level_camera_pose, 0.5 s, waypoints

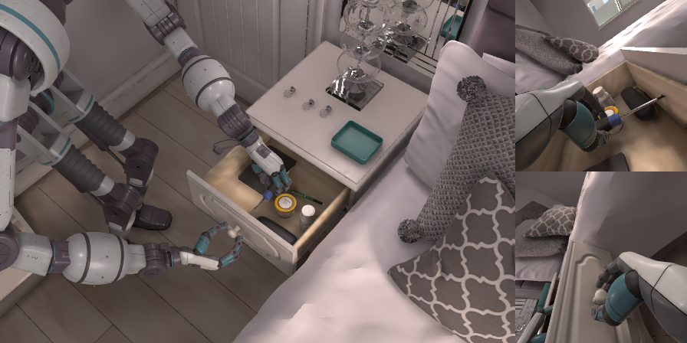R -123 1463 775, 65 -2 76, 70 41 -59, 39, tips 22 28 153, 34 87 155, 9 88 155. L 15 1449 941, 20 97 -16, -77 26 59, 25, tips 21 -34 153, 33 -78 154, 10 -80 154. Base. Camera 2018, -2 82 57, 100 3 0
R469866444565498576570541441039t500500500i500500500m500500500 L504862485520597484423526559025t500500500i500500500m500500500 B500500500

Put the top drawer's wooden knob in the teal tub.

R469866444566499575558564450040 L503862485520597484423525559010t504461485i498517494m499516494
